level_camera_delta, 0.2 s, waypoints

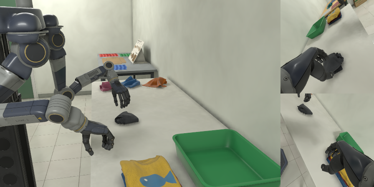R -160 459 773, 7 100 6, 74 -9 67, 41, tips 15 19 124, 21 75 125, 4 75 125, -12 76 122, -27 78 110. L -127 491 1304, 7 99 -9, -60 11 80, 47, tips 15 -16 124, 21 -78 125, 4 -78 126, -12 -78 122, -27 -81 110. Base. Camera 1377, 0 31 95, 100 1 0

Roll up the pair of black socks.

R500501500500500500501t500500500m500500500r500500500l500500500 L521491474518507513522t500512501i500489501m500490500r500490500l500490499 B501500500
